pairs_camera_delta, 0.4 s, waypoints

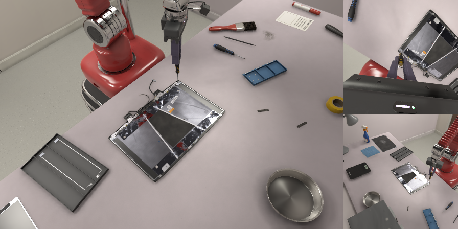R 17 -201 857, 2 57 82, -26 80 -55, 17. Camera 720, -6 -58 -82

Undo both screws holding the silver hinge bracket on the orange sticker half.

position x=+0 y=+1 z=+1 rotation rx=+0.0 ry=-0.1 rz=-0.1 grip=-9
